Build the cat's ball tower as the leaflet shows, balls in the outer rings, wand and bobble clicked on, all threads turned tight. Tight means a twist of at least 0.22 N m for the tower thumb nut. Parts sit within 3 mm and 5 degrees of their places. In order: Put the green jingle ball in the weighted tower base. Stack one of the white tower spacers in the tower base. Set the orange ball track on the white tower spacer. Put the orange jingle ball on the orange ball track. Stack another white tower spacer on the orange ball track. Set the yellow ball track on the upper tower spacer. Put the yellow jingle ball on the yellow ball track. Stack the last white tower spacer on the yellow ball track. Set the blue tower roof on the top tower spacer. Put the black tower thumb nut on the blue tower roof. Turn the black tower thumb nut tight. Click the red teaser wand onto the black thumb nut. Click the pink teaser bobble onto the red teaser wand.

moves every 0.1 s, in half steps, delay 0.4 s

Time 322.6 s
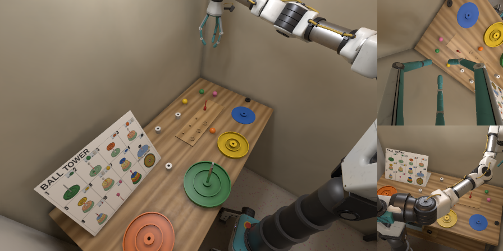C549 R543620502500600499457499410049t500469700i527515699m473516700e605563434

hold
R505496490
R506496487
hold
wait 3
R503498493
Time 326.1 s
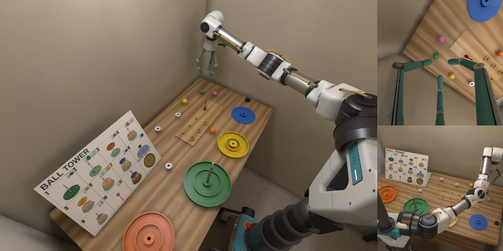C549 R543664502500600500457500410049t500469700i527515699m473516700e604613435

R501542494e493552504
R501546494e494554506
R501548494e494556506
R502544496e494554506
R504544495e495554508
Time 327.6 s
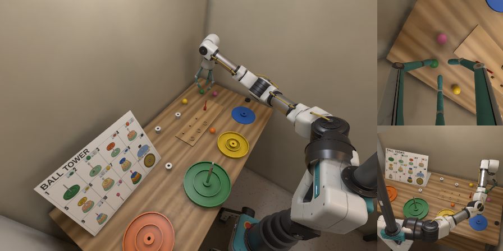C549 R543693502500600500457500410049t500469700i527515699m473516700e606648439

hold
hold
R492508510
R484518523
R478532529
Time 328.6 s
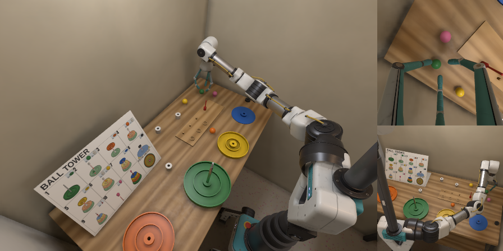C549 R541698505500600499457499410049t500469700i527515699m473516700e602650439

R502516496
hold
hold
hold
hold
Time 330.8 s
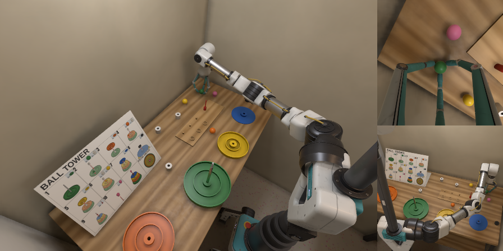C549 R540708508500600500457500410034t500477700i521512699m479512700e599652438

R501476494500498500500
R501454494500496500500
R502426492500492500500
R503404486500488500500
R501384476500484500500
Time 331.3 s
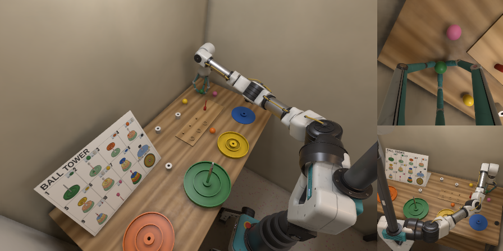C549 R540708508500600500457500410030t500480698i520512699m481511699e599652438

R500374460500482500500
R495380434500480500500e534454519
R494400406500480500500e569454529
R497440381500480500500e588468533
R496476362497480499500e590482525
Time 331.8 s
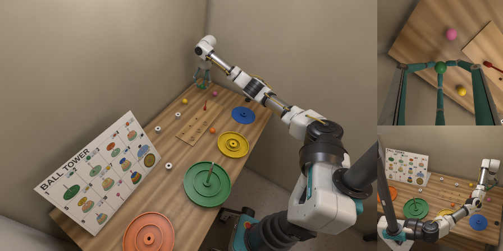C549 R540694506500600500462500407030t500480698i520512699m481511699e599647439

R494502351497478499500e582486521
R492512348497478499500e570478517
R491516346497478499500e561468513
R491518346496480500500e546470508
R492520348496480500500e529484505
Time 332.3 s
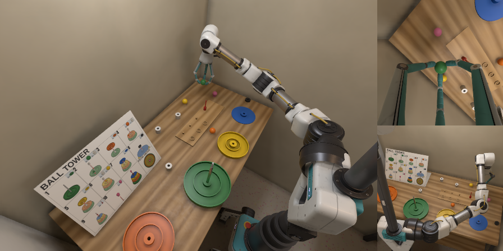C549 R538677490500600502475502403030t500480698i520512699m481511699e611640443

R492518348496480500500e513498501
R491518349497480499500e500508500
R491516349497478499500e489512498
R490516352497478499500e479512497
R490514352497478499500e473508496
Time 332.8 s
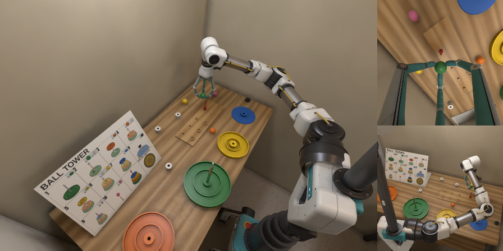C549 R536680460500600502489502401030t500480698i520512699m481511699e623635446

R490514352497480499500e469494496
R490514352500480500500e461492494
R492514351500480500500e451496491
R492514351500480500500e442504488
R491514353497478499500
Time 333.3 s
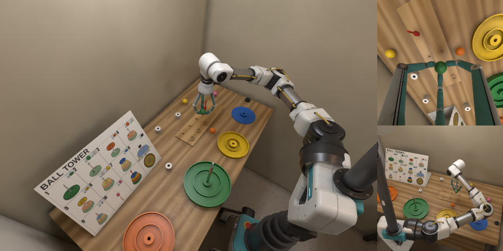C549 R534683431500600501504501400030t500480698i520512699m481511699e621636446

R491516353497478499500t500514496i479488492m521488491e430498481
R491516353497478499500e427488478
R492514355500480500500e421488473
R493514364500482500500e420496468
R493514376500484500500
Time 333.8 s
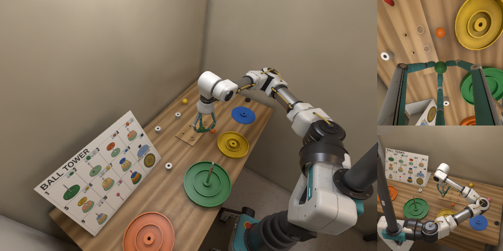C549 R532687402500600501518501402030t500480698i520512699m481511699e610636444

R494516395498484501500
R495518411498486501500
R497522433498490501500
R499524451497492499500
hold
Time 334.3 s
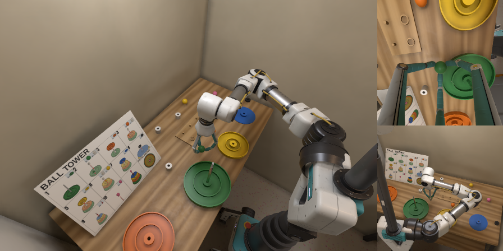C549 R530690375500600501531501405030t500480698i520512699m482511699e593634438

R500508486
hold
hold
hold
hold
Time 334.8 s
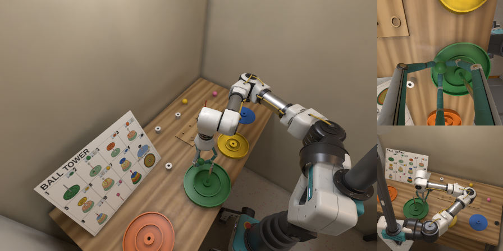C549 R529694362500600500538500407030t500480698i520512699m482511699e584637433

hold
hold
hold
R500498500503500501500t500513496i478489492m521488492
hold
hold
R499498498500500500500
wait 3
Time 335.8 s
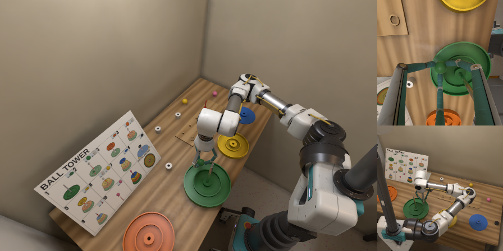C549 R529695362500600500538500408030t500480698i519512699m481511699e584638432

R502504499
R501510502
R501520502
R500528500
R499534498
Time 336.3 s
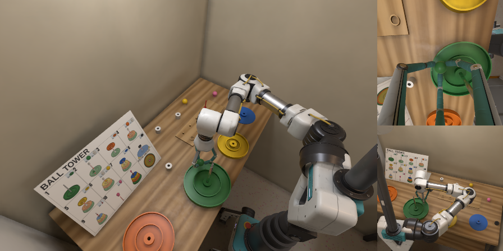C549 R529695362500600500538500408030t500480698i519512699m481511699e584638432

R501536497
R501530497
R501524497
hold
R502506499
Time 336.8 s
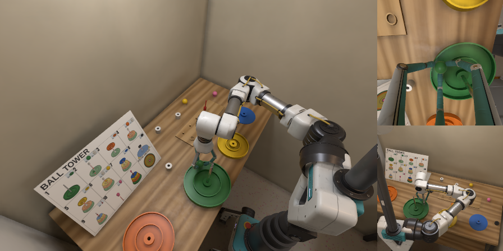C549 R529700362500600500538500408030t500480698i519512699m481511699e585640433

hold
hold
hold
R501498497t500510497i483491494m516492494
Rt500503499i494497498m506497498
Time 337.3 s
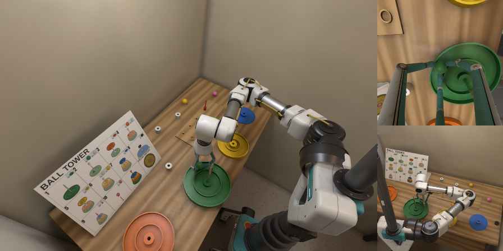C549 R528704362500600500538500408030t500479698i519512699m481511699e585643433

R501496497t500499500i501500500m499500500
Rt500499500i501501500m499500500
R501492497t500498500i501501500m499501500
R501488497t500498500i502501500m499501500
R499472498t500495500i504502500m496502500
R497454502m496502500
R484438515t500496501i502501500
R466432532
R441442557
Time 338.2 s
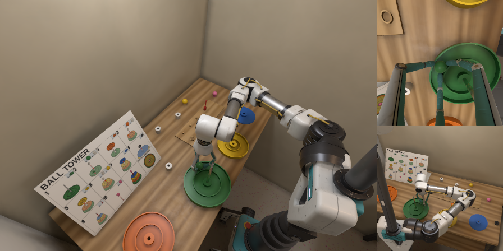C549 R529703362500600500538500408037t500476699i522513699m479512699e585643433

R422458579e502474503
R409476592e498482501
R404490598
R402496599
R401498602
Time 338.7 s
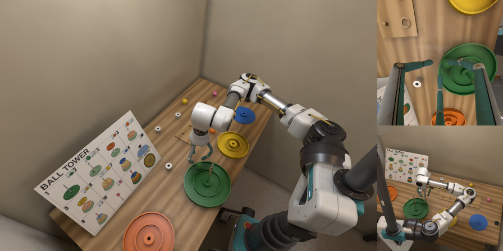C549 R524693367500600500538500408045t500471700i525515699m475514699e585637433

R401500602
R401500602
R402502599e457494471
R404500598e452488467
R409502592e449486462
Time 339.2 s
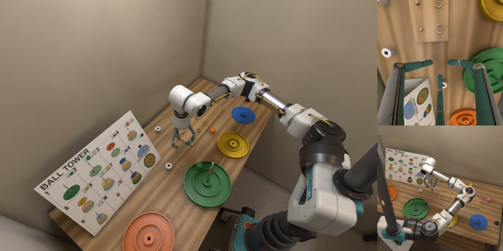C549 R503691388501600499538499408045t500471700i525515699m475514699e582635432

R417504585
R429506574
R441508560
R456514545
R468518532
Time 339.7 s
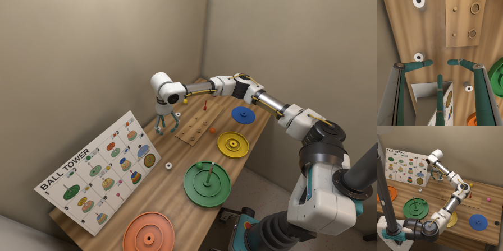C549 R484692408501600499538499408045t500471700i525515699m475514699e574633426

hold
R493508507
hold
R501498497
hold
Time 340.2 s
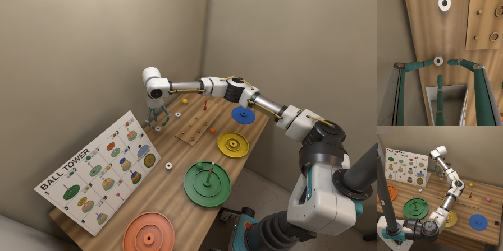C549 R473694419501600500538499408045t500471700i525515699m475514699e565632418

hold
hold
hold
hold
hold
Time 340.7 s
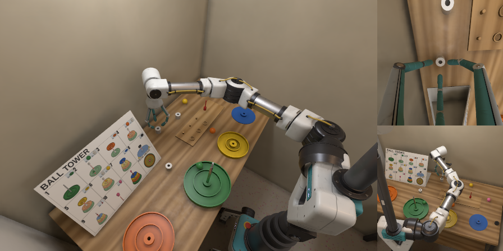C549 R472695420500600500538500408045t500471700i525515699m475514699e565633418

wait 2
R502510496
R505524497
R506536498
R504538500
R503534498
R503530498
R502524496
R502518499
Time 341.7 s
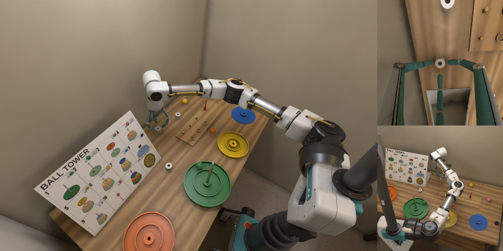C549 R473699420500600500538500408045t500471700i525515699m475514699e565634418

R501512497
hold
hold
hold
hold
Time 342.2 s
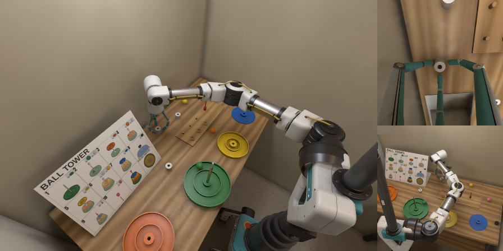C549 R473705420500600500538500408045t500471700i525515699m475514699e566638418

Rt500505500i496497500m504498500
hold
Rt500505500m504498500
Rt500505500i496498500m504498500
Rt500505500i496498500m504498500
Rt500505500i496498500m504498500
Rt500501500i501500500m499500500
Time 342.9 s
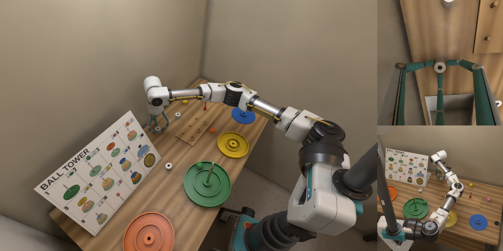C549 R473706420500600500538500408038t500475700i522513699m478513699e566638418

Rt500507497i491495497m508495497
Rt500514495i482489493m518490493
Rt500519493i475485490m525486490
R504486495
R506466494
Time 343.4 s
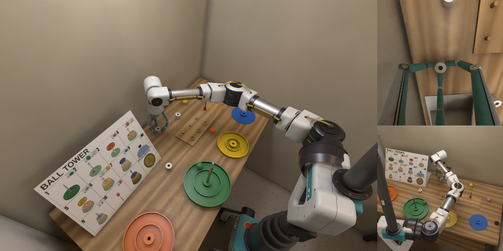C549 R473706420500600500538500408030t500480700i519511700m481511700e566638418

R517444482t500516495i475486490e509474511
R531430463
R549424440
R566424417
R578426404m524488491
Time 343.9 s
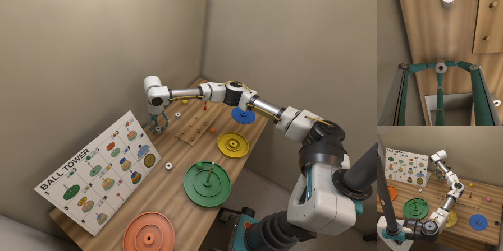C549 R473705420500600500538500408025t500483698i518510699m483510699e566638418

R586426397e541478533
R587428396e538460530
R588430393m525489491e535446525
R588432393e529444519
R590432392e528432513
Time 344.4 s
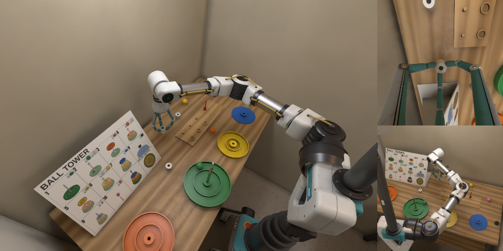C549 R482691408499600500538501408025t500483698i518511699m483510699e572633425

R590432392e522434508
R590430392e516440502
R590432392496500498500e511448498
R586432394t500515495i474487490
R586432394
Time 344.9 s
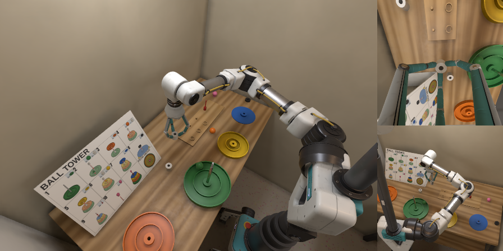C549 R499677388499600501538501408025t500483698i518510699m483510699e579623430

R586432394
R583434396
R579438401
R572448413
R563458424e491456479
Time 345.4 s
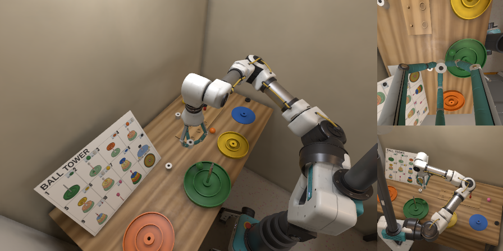C549 R517664367499600500538500408025t500483698i518511699m483510699e581611429

R552472438
R541486450i474488490m525490491
R529498464
hold
hold
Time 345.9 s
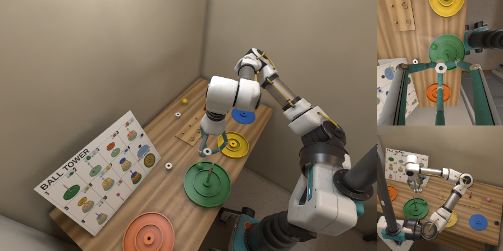C549 R532653349500600499538500408025t500483698i518511699m483510699e579602424

Rt500515496i474487490m525488490
hold
hold
hold
hold
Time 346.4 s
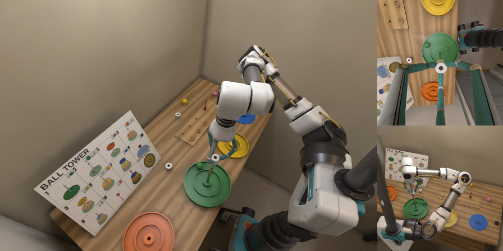C549 R537651342500600499538499408026t500483698i518511699m484512699e578598422

R499504498496500498500
R496508500493500497500
R496514500493500497500
R497518499
R500526496
R500534496t500514495i473488489m525487490
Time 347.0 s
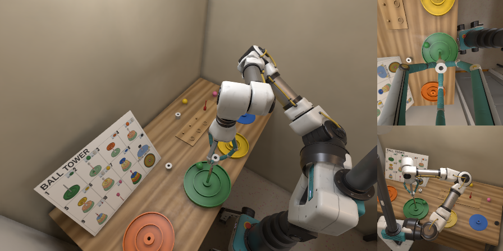C549 R537651342500600499538499408026t500483698i518511699m484512699e578599422

R501544497
R501556497
R501572497
R502584496e500548514
R501592497e500552514
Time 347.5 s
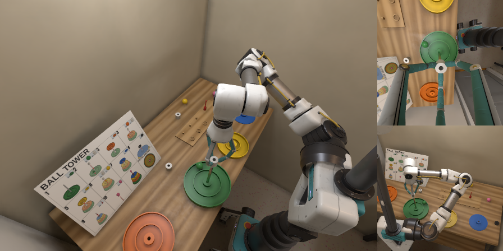C549 R537655342502600496538495408026t500483698i518511699m484512699e578603424

R501592497
R501588497
R502582496
R501574497
R501568497
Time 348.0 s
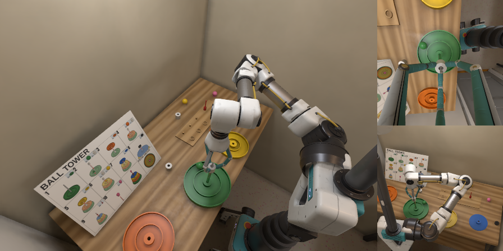C549 R537670342502600496538495408025t500483698i517512699m483511699e577611425

R501558497
R501552497t500514496i475487490
R501544497
R501538497
R501530497
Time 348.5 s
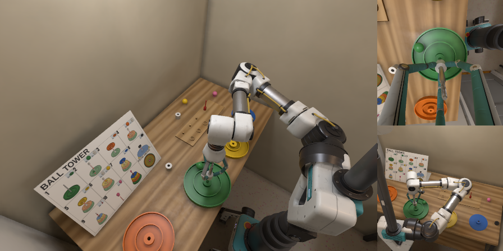C549 R536687342502600496538495408025t500483698i517512699m483511699e576621427

R501522497
R501514497
hold
hold
hold
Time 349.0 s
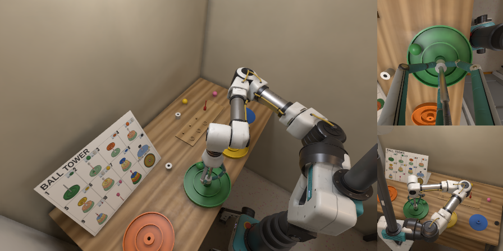C549 R536696342502600496538495408025t500483698i517511699m483511699e576627427

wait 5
Rt500507498i487493496m513494496
R501496497t500501500i500500501m500500501
Rt500499500i501501500m499500500
Rt500498500i501501500m499501500
R501494497t500498500i501501499m499501499
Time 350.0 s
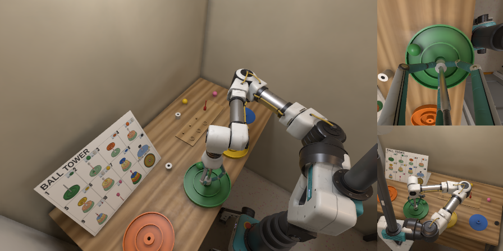C549 R536698342502600496538495408025t500483698i517511699m483511699e576628427

R501488497t500497500i502501500m498501500
R498472494t500490500i507503500m493504500e503480501
R492458488t500488500i509504500m491504500e496468493
R473456470i507503500m493503500
R449462447t500496500
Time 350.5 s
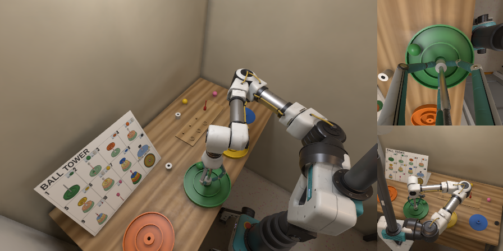C549 R536698342502600496538495408031t500480699i520513699m481512699e576628427

R426478426503500501500
R409490411m499500500
R403500401
R399506399
R398508397501500502500
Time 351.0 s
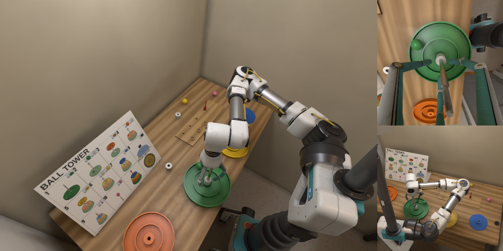C549 R533691339502600496538495408053t500468699i529517699m472517699e572623424

R398510397502500503500e427500387
R399510396
R398510397502500503500
R399508399502500503500
R403508401
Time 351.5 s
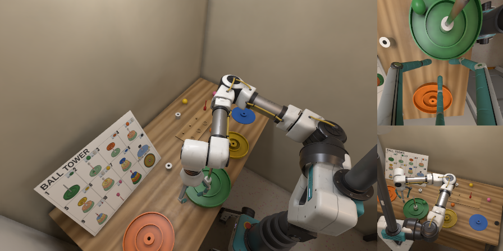C549 R514691321502600497538497408053t500467699i529517699m471517699e554623404

R409510407502500503500
R416512414e471506378
R428514425
R438514438
R455518453
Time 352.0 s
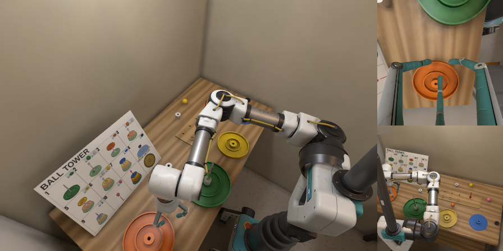C549 R493693301502600499538498408053t500467699i529517699m471517699e542623379

R468522466501500502500
R483518480
hold
hold
hold
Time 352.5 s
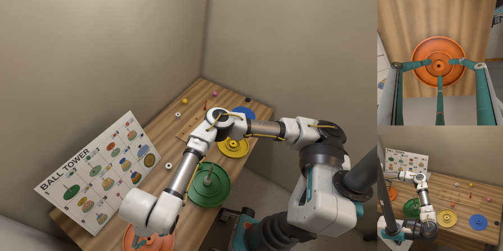C549 R479696287501600500538499408053t500467699i529517699m471517699e538625358

hold
hold
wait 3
R503496501
hold
hold
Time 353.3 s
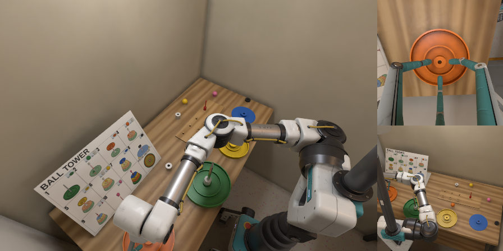C549 R476699285501600500538500408053t500467699i529517699m471517699e537626354

hold
R504516502
R503534505
R503546505
R504546502
R506540501
R503530501
R503520501
R502510499
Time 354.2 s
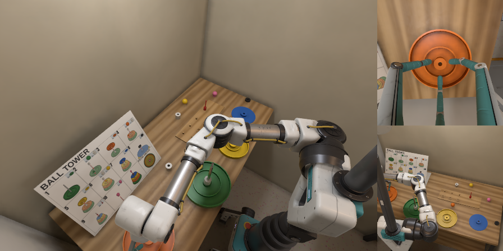C549 R476703286500600500538500408053t500467699i529517699m471517699e537629355

hold
hold
hold
Rt500504500i496498500m504498500
hold
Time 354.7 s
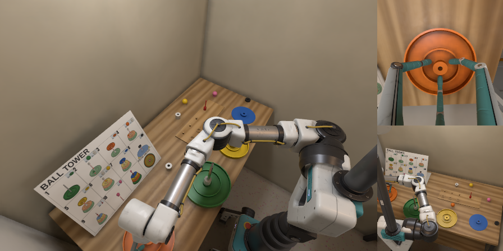C549 R477709286501600500538500408053t500467699i529517699m471517699e537632355

Ri496498500m504498500
Rt500503500i496497500m504498500
Rt500503500m504498500
Rt500503500i496498500m504498500
Rt500503500i496498500m504498500
Rt500503501i501500500m499500500
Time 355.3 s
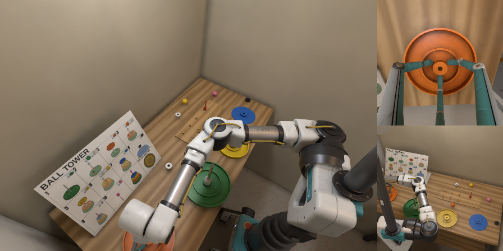C549 R477709286500600500538500408044t500471699i525515699m475514699e537632355

Rt500499501i501500500
Rt500508498i487493496m513492496
Rt500519493i474485490m526485490
Rt500527490i465480485m536480485
R502488499m535480485e502488499
R503468501m534479485
R503442501
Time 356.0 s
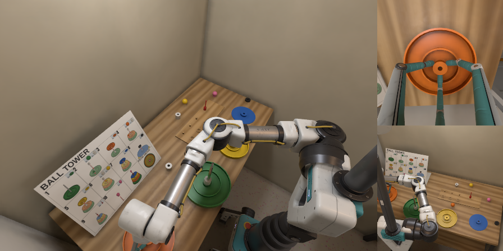C549 R477709286500600500538500408035t500476699i521511699m479512699e537632355

R506416501t500521493i470484488m531480487
R509394506t500517495i475487491m526482490
R516376511t500520494i471485489m530480488
R526368521t500523492i468483486m533479485e509434532
R538368533t500524492i467482486m535478484e514430548
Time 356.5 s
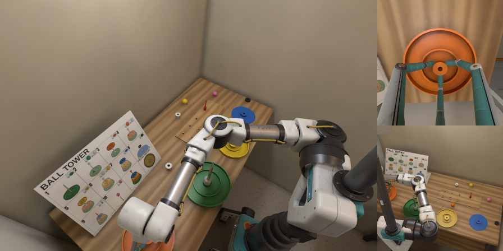C549 R477704286500600500538500408033t500478698i519510699m479513699e537630355

R552378547500500500500m536478484e517432563
R568392561
R583410573
R592426583
R595436588
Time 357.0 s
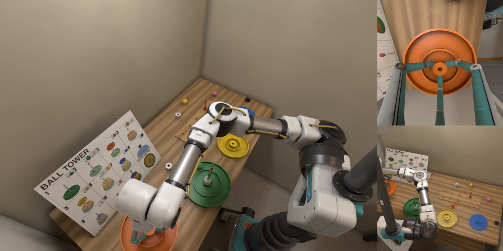C549 R481681289500600500538500408033t500478698i519511699m478512699e538618360

R598440589e549466613
R598442589e563440609
R598442589e570438605
R600442588e572450601
R600442588
